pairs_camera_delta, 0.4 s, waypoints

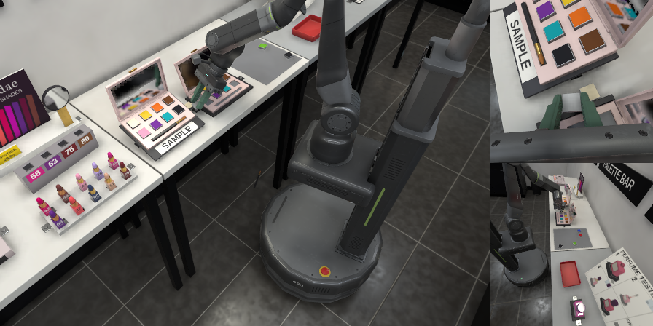R -161 -206 1228, -51 73 45, -55 -68 49, 28. Camera 1708, 1 -64 -77

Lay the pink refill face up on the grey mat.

position x=+1 y=-11 z=-13 rotation rx=-0.1 ry=+0.2 rz=-0.2 grip=-2
